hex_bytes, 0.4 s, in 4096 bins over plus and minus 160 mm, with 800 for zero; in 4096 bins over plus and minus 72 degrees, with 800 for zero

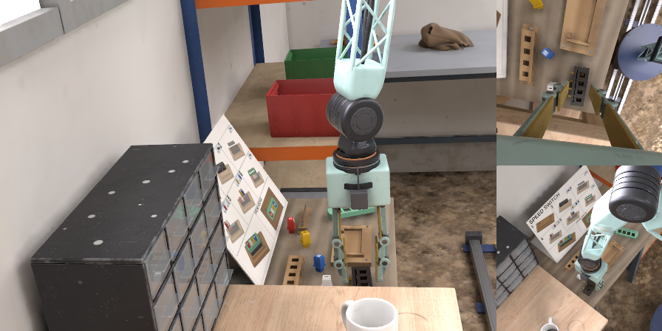R 159 751 1157, 1 100 0, 99 -1 -10, 56. Camera 804, -4 39 92, 99 10 0

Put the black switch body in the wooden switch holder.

7FE7FE8C9800800800AE5
